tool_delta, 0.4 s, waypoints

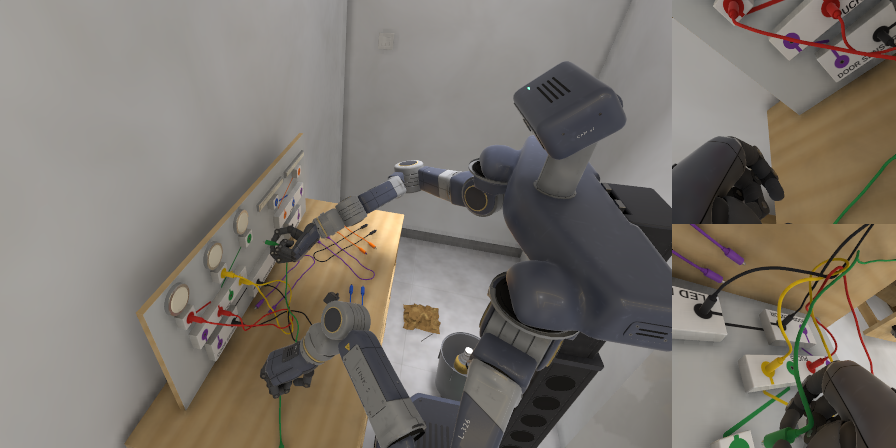R -164 622 748, -99 -4 14, -13 70 -70, 1, tips 18 35 106, 19 57 108, 7 45 63, -10 43 56, -22 41 51. L -83 726 406, 0 99 -12, 100 0 -2, 11, tips 18 -28 106, 17 -65 108, 6 -44 74, -10 -40 66, -21 -39 59. Base. Camera 878, 1 59 80, 100 -2 0

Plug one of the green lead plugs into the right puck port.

R500500500500500500499t501511493i502488493m500500500r500500500l500500500 L471499513498498482500t499500501i500500500m500500500r500500501l500500500 B500500500
